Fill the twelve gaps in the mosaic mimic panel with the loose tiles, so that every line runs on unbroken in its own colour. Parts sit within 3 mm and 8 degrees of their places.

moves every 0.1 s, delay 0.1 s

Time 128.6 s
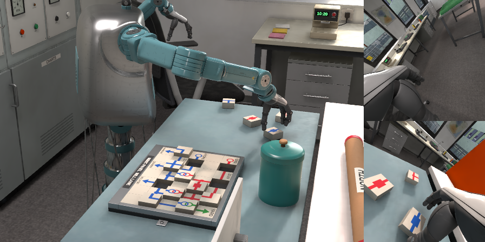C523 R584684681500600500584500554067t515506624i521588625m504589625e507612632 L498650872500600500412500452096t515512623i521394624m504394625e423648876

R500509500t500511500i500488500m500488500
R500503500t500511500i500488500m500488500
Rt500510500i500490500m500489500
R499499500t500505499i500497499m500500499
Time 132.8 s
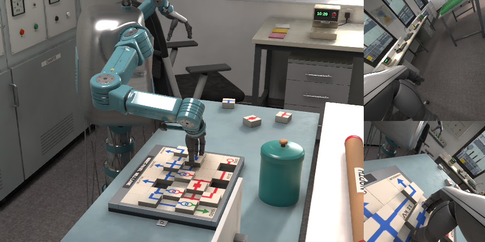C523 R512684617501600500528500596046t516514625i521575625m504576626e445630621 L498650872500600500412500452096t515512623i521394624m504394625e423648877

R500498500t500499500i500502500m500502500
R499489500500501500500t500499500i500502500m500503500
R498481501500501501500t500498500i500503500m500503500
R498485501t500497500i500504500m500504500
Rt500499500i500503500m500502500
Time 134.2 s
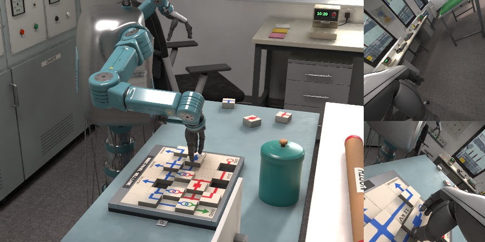C523 R511680618500600500529500596032t515523625i521569626m504569626e444629621 L498650872500600500412500452096t515512623i521394624m504394625e423648877

R500503500t500504500i500496500m500497500
R500507500t500502499i500497499m500497499
R500510500t501510497i500493498m500495498
R500513500t500502500i501500500m500499500e501506501
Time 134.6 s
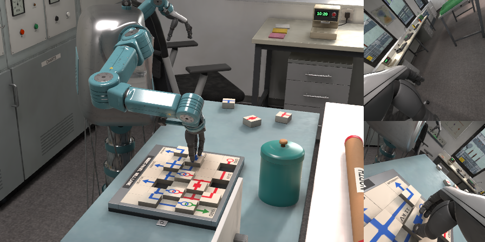C523 R511681618501600500530500595023t515527624i521564625m504565625e444629621 L498650872500600500412500452096t515512623i521394624m504394625e423648877

R500515499t500503500i500499500
R500515500t501508499i500497500m500499500
Rt501514497i500494499m500497499
R499516499
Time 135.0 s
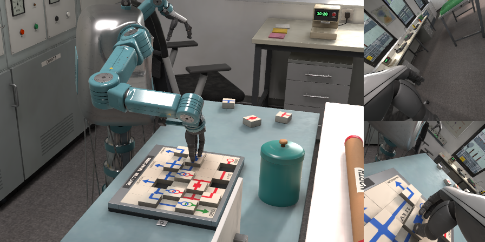C523 R511681618500600498530501595020t516527624i521561624m504563624e444630621 L497650872500600500412500452096t515512623i521394624m504394625e423648877

Rt501513497i500497499m500499499
Rt500508499i500502500m500501500
R500510501t500504500i500506501m500504501
R500502501t500490502i500518503m500516502
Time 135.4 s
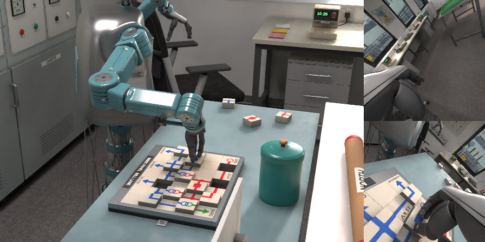C523 R511681617500600498530502595016t515529623i521559623m504562624e444630621 L497650872500600500412500452096t515512623i521394624m504394625e423648877

R500495502503499500500t500476502i500530503m500523503
R501488505502498500500t500473501i500528502m500526501
R504485515501495499500t500477500i500525499m500520500
R507487528501490499500t500488499i500512499m500512499
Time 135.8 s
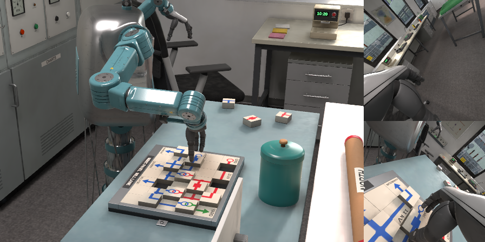C523 R512678620500600500526500597071t515504625i521590626m504590626e444629621 L498650872500600500412500452096t515512623i521394624m504394625e423648877

R511491539501486500500i500505499
R514496548500483500500e518499496
R515499553500482500500e523497495
R515500554500481500500e527496495
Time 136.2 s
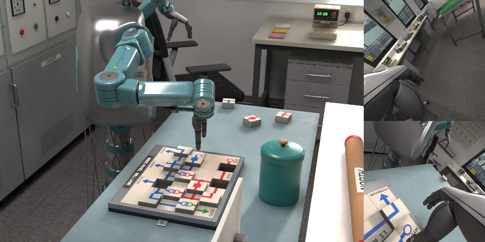C523 R517675639500600499503501600081t515499625i521595625m504595625e450627620 L498650872500600500412500452096t515512623i521394624m504394625e423648877

R515500553501481500500
R516500553501481500500
R515500554501481500500
R515500554500481500500
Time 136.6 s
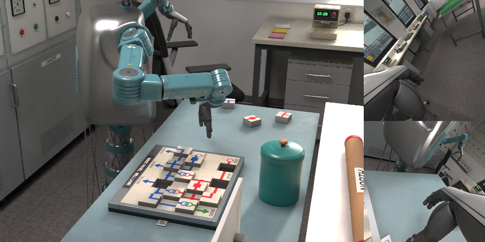C523 R523675662500600500476500597081t515499625i521595625m504595625e466623618 L498650872500600500412500452096t515512623i521394624m504394625e423648877

R515500554501481500500
R516500553501481500500
R516500553501481499500
R515500554501481499500
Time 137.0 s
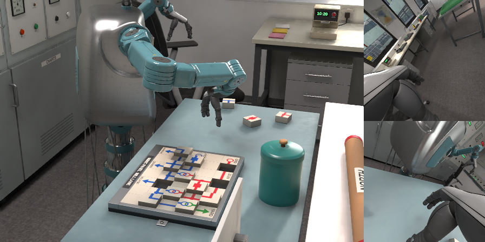C523 R529675684500600500450500587081t515499625i521595625m504595625e491613623 L498650872500600500412500452096t515512623i521394624m504394625e423648877

R515500554501481500500e561478533
R516500553500481500500e560479540
R516500553500481499500e554483546
R515500553500481499500
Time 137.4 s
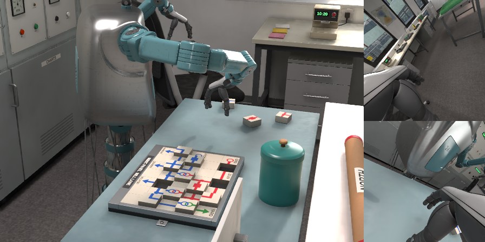C523 R535675707500600499428500569081t515499625i521595625m504595625e515605640 L498650872499600500412500452096t515512623i521394624m504394625e423648877

R515499554501481500500
R515500554501481500500
R515500554501481500500e532501560
R515500554500481500500e527503565
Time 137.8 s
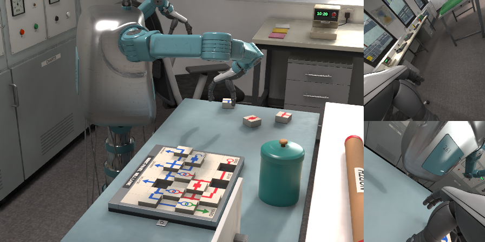C523 R542675729499600500412499547081t515499625i521595625m504595625e531605664 L498650872500600500412500452096t515512623i521394624m504394625e423648877

R515501553500481499500e521506567
R515502553500481499500e514508569
R513504547500483499500e507510563
R510509538501487499500
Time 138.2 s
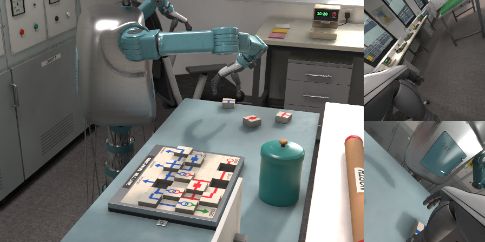C523 R547676751500600500402500522081t515499625i521595625m504595625e538608692 L498650872500600500412500452096t515512623i521394624m504394625e423648877

R507510524501492500500
R504506510
R501502502500499499500
hold
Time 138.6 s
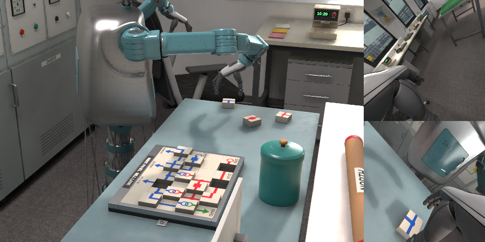C523 R549679757500600500401499514081t515499625i521595625m504595625e537612701 L498650872500600500412500452096t515512623i521394624m504394625e423648877

hold
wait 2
R501500500
hold
hold
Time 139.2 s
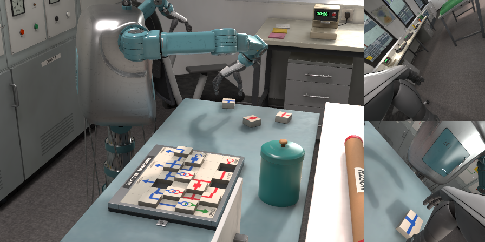C523 R549679757500600500401500514081t515499625i521595625m504595625e537612701 L498650872500600500412500452096t515512623i521394624m504394625e423648877

hold
R500511500500501500500t500505500i500494500m500495500
R500521501t500511500i500488500m500489500
R499522501t500511500i500488500m500488500
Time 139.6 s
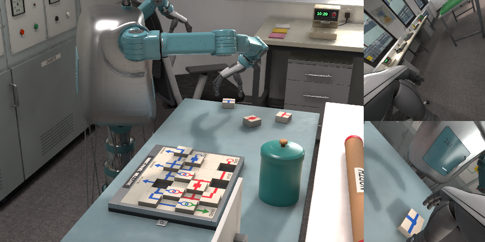C523 R549683757500600500401500515072t515503625i521589625m504591626e537615702 L498650872500600500412500452096t515512623i521394624m504394625e423648877

R500517500t500511500i500488500m500488500
R500509500t500510500i500488500m500488500
Rt500510500i500488500m500488500
R500500500t500509500i500495500m500493500
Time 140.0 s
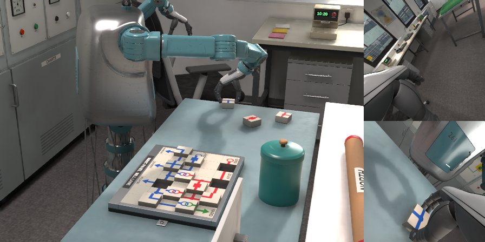C523 R549687757500600500401500515047t515514625i521576626m504576626e537618703 L498650872500600500412500452096t515512623i521394624m504394625e423648877

R500498500t500504499m500499499
R500489500t501518497i500490498m500496498
R499477498t502530493i499481495m500491497
R496468488500503500500t502533491i499478494m501489496
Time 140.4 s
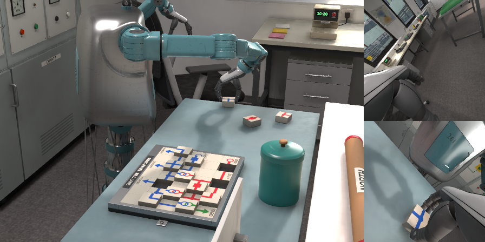C523 R549683757500600500401500515045t515515624i521575626m504576625e537615701 L498650872500600500412500452096t515512623i521394624m504394625e423648877

R491467475500507500500t503535490i499476493m501486496e501474461
R486477461500511500500e497476445
R482490451500514501500e491483435
R480497445500516501500
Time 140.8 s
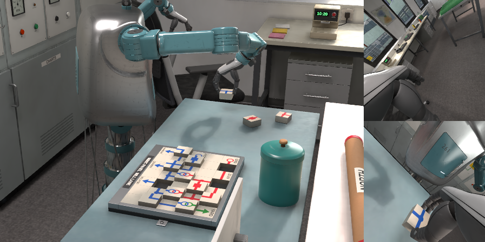C523 R544673743501600500404501529044t516516624i521574625m504575625e536606680 L498650872500600500412500452096t515512623i521394624m504394625e423648877

R480499445500516501500
R480500445500515501500
R480500446500515501500e467500440
R480500445499516501500e460500442
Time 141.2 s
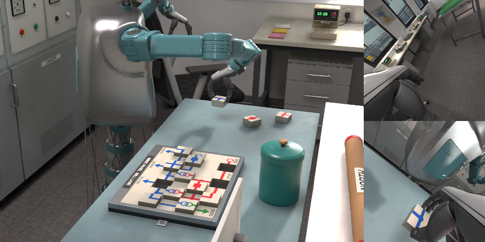C523 R536673719500600500413500550044t516516624i521574625m504575625e525605652 L498650872500600500412500452096t515512623i521394624m504394625e423648877

R480500445499516501500e455504446
R480500445500515500500
R480501446500515500500
R480500446500515501500
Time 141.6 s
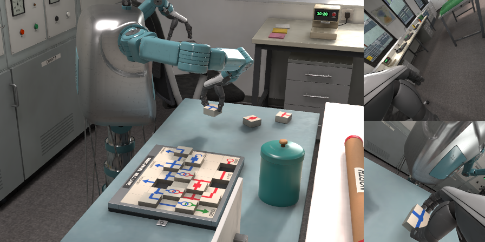C523 R528673697501600501427500568044t516516624i521574625m504575625e504609630 L498650872500600500412500452096t515512623i521394624m504394625e423648877

R480500446499516501500
R480500446499516500500
R480500445499515500500
R480500445499515501500e439525491
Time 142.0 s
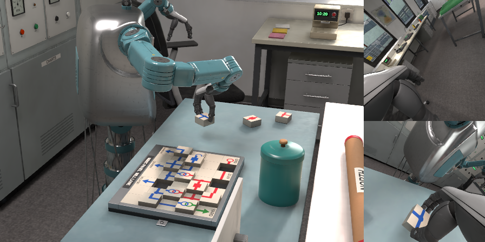C523 R519673674501600501444500583044t516516624i521574625m504575625e477618619 L498650872500600500412500452096t515512623i521394624m504394625e423648877

R480500445499515501500
R481500445500516500500
R481500444500516500500
R480500444499515501500e462510506
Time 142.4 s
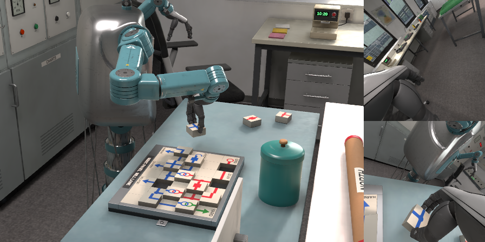C523 R511673651501600501465499594044t516516624i521574625m504575625e454626619 L498650872500600500412500452096t515512623i521394624m504394625e423648877

R480500444499515501500e468503506
R481500445499516500500e473489504
R481499444499516500500e480482502
R481499444499515500500e486482500
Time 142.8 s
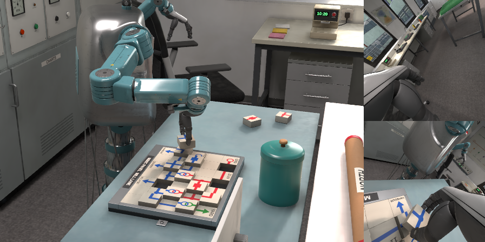C523 R503673628500600501487499599044t516516624i521574625m504575625e442624621 L498650872500600500412500452096t515512623i521394624m504394625e423648877

R481500445499515500500e491483501
R481500444499515500500e497489500
R481500444499516500500e502494499
R481500445500516500500e509490497
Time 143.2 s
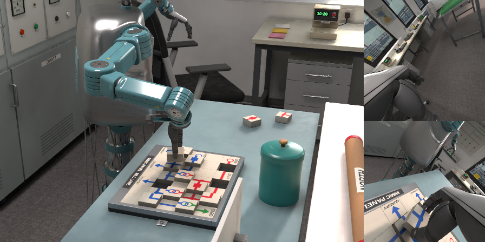C523 R495674605500600501509499600044t516516624i521574625m504575625e440619621 L498650872500600500412500452096t515512623i521394624m504394625e423648877

R482500447500515501500e516490496
R485504454499512501500e521498495
R489507465499509500500e521503495
R495505480499505500500e514501498
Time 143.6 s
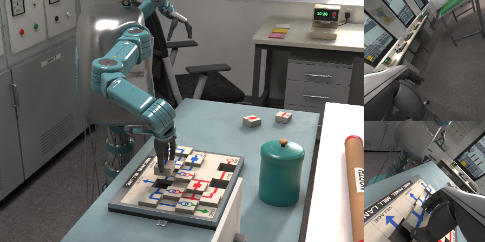C523 R488675586500600501528499596044t516516624i521574625m504575625e448618619 L498650872500600500412500452096t515512623i521394624m504394625e423648876

R499502492
R501500499
R501499500499500500500
hold
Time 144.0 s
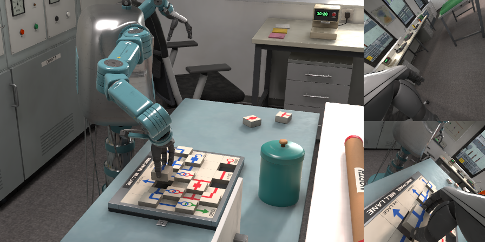C523 R488675584500600500529500596044t516516624i521574625m504575625e449618618 L498650872500600500412500452096t515512623i521394624m504394625e423648876

R500500500
hold
R501504500
R502511499
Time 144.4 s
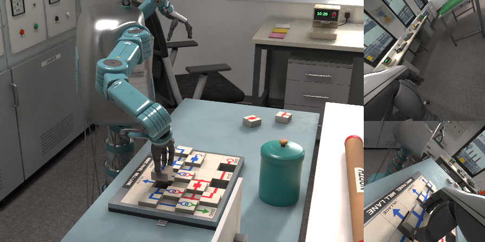C523 R488676584500600500529500596044t516516624i521574625m504575625e449618619 L498650872500600500412500452096t515512623i521394624m504394625e423648876

R502515499501500500500
R501514500
R501511500
R500510500
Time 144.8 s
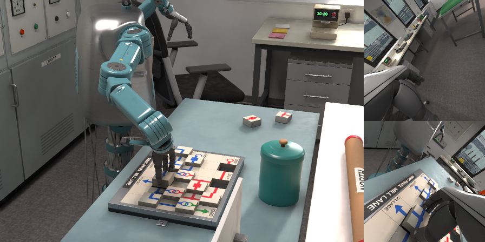C523 R488682584500600501529499596044t516515624i521574625m504574625e452620618 L498650872500600500412500452096t515512623i521394624m504394625e423648876

R500511500
R501513500m500488497
R501510500
R500507500
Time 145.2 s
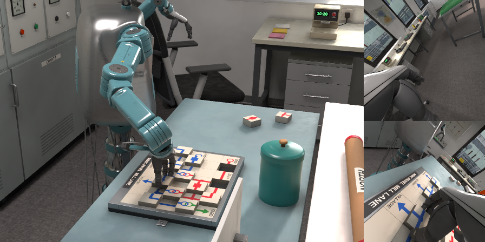C523 R488684584500600500529500596044t516515624i521573625m504574625e453622618 L498650872500600500412500452096t515512623i521394624m504394625e423648876

hold
hold
R500504499t501519497i500488498m500494499
R500502499t500499500i500499500m500499500
R501501500i500501500m500501500
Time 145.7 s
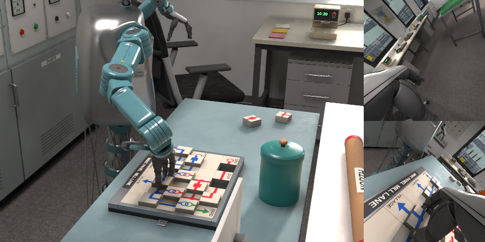C523 R488684584500600500529500596045t516513624i521574625m504574625e453622618 L498650872500600500412500452096t515512623i521394624m504394625e423648876

R500499500t500499500i500502500m500502500
R499490500t500499500i500502500m500502500
R498482500499500500500t500498500i500502500m500503500
R498485501t500496500i500503500m500504500
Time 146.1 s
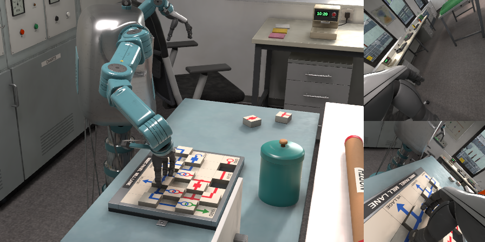C523 R488681584500600500529500596050t516511624i521576625m504577625e451620618 L498650872500600500412500452096t515512623i521394624m504394625e423648876

Rt499499500i500503500
R499499500t499502500i500503500
hold
R500500500t499503500
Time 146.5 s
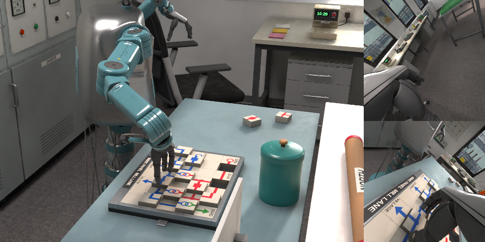C523 R487679584500600500529500596053t516511624i521580625m504580625e450619619 L498650872500600500412500452096t515512623i521394624m504394625e423648876

R500501500t499506500i500494500m500494500
R501502500t500511500i500488500m500489500
R500503500t500512500i500488500m500488500
R500503500t500511500i500496500m500495500
R500503500t500503500i500496500m500495500
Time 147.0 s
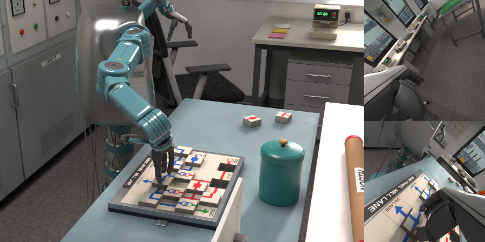C523 R488680584500600500529500596032t515522624i521569625m504569625e450620619 L498650872500600500412500452096t515512623i521394624m504394625e423648876

R500502500t500503500
R500504500i500499500m500499500
R500508500t501513497i499493498m500496498
R500510500t500501500i499500500m500499500
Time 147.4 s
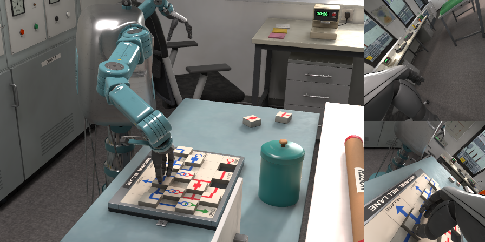C523 R488681584500600500529500596026t515525624i521566625m504566625e450620619 L498650872500600500412500452096t515512623i521394624m504394625e423648876

R500514500t500509498i500496499m500497499
R500515500t501514496i500494498m500496499
R500515499t502518495i500491498m500495499
Rt501516496
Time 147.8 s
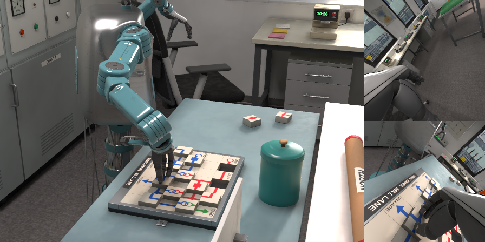C523 R488682585500600499529501596015t515532622i521560623m504562623e451620618 L497650873500600500412500452096t515512623i521394624m504394625e423648876

R499514498t501510498i500496499
Rt500500501i500502502m500503502
R498511496t500497502i500504502m500505502
R498506496t499487504i500512504m500512503
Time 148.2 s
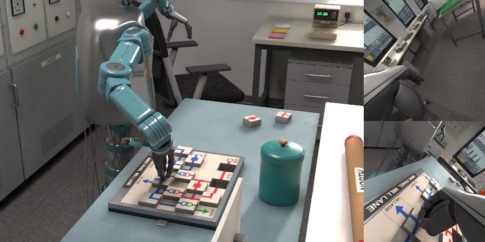C523 R488682585500600500529500596000t517543620i521555621m504558622e451621619 L497650873500600500412500452096t515512623i521394624m504394625e423648876

R499499497t499470506i500526505m500521505
R501492500500501500500t499460504i500538503m500533503
R506486505t499464501i500534501m500528501
R517484515500503500500t499477499i500520499m500519499
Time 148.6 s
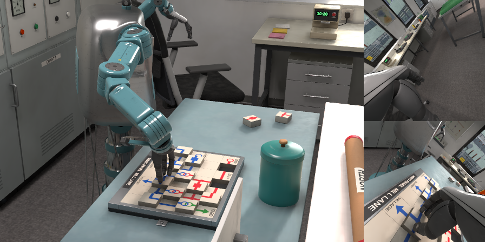C523 R488680585500600500530500595055t516513625i521584626m504583626e449619619 L498650872500600500412500452096t515512623i521394624m504394625e423648876

R528487525500505500500t499490499i500507499m500508499
R537493533500507500500i500501500m500502500
R541497538500507500500
R541499541500508500500
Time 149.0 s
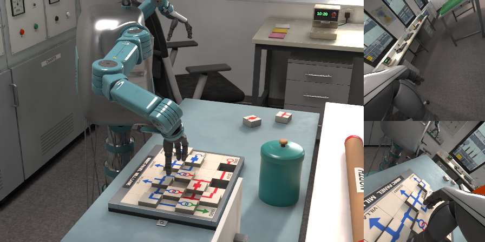C523 R500675596499600500537501593082t515498624i521596625m504596625e445619619 L498650872500600500412500452096t515512623i521394624m504394625e423648876

R541500542501508499500
R540500543501508499500
R539501544501508499500
R538501545500508499500
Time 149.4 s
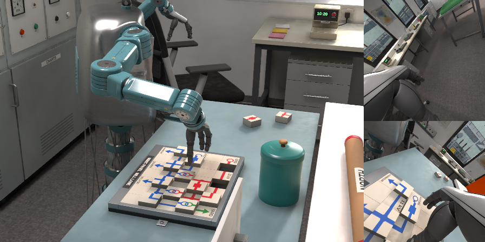C523 R517675614500600500547500588082t515498624i521595625m504595625e446618619 L498650872500600500412500452096t515512623i521394624m504394625e423648876

R537500545500508500500
R536500546501508500500
R535500547501509499500
R533500548500508499500
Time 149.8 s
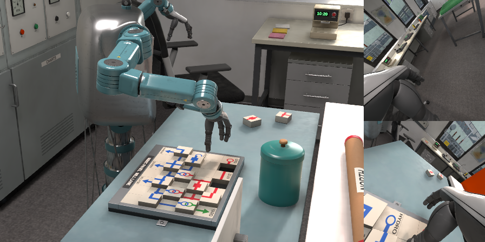C523 R532675633499600500557500582082t515498624i521595625m504595625e453617618 L498650872500600500412500452096t515512623i521394624m504394625e423648876

R532500549500508499500
R531500550500508500500
R530500550501508500500
R529500551501508499500
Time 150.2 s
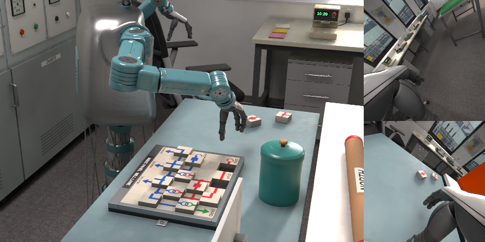C523 R545675654499600499566501575082t515498624i521595625m504595625e465614617 L498650872500600500412500452096t515512623i521394624m504394625e423648876

R527500551500509499500
R526500552500509500500
R525500553501508500500
R523500554501508500500
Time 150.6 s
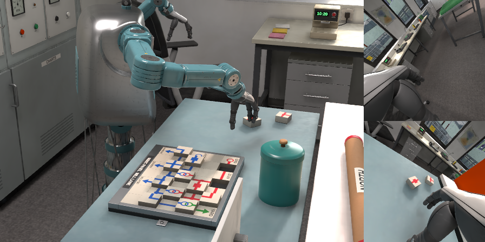C523 R556675675499600500575501566082t515498624i521595625m504595625e483614620 L498650872500600500412500452096t515512623i521394624m504394625e423648876

R522500554500508499500
R520501554500508499500
R519502553501508500500
R516506544501507500500e540504526
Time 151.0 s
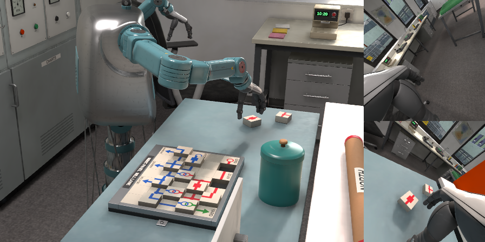C523 R565676698500600500582500558082t515498624i521595625m504595625e503616629 L498650872500600500412500452096t515512623i521394624m504394625e423648876

R511510533500505500500e529503520
R505508517500503499500e516503513
R501504506e505501504
hold
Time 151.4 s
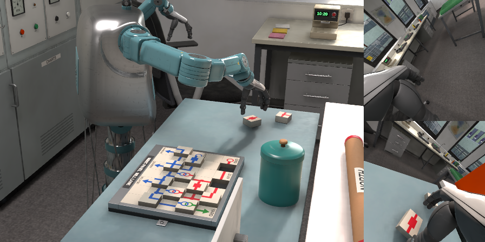C523 R569679710500600500585500552082t515498624i521595625m504595625e511617635 L498650872500600500412500452096t515512623i521394624m504394625e423648877

hold
hold
R500510499t501507500i500494500m500495500
R500520499500500501500t501512500i500488500m500489500
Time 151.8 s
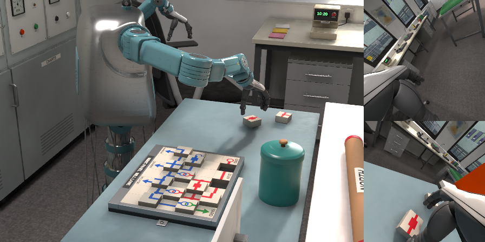C523 R569679710500600500585500552082t515498624i521595625m504595625e511618635 L498650872500600500412500452096t515512623i521394624m504394625e423648877

R500523500t500513500i500488500m500488500
R501517500t500513500i500488500m500488500
R500510500t500512500i500488500m500488500
Rt500510500i500488500m500488500
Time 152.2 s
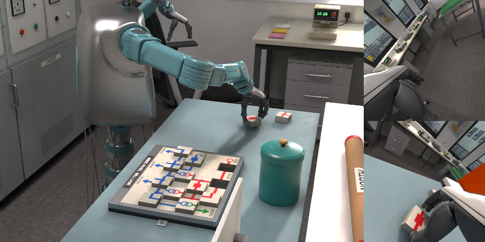C523 R569687710499600500585500552053t515513624i521581625m504581626e512620636 L498650872500600500412500452096t515512623i521394624m504394625e423648877

Rt500505500i500493500m500493500
R500498500t501511499i500494499m500498499
R500490499t502525495i500488497m500495497
R499478498t503535490i500481495m500491496
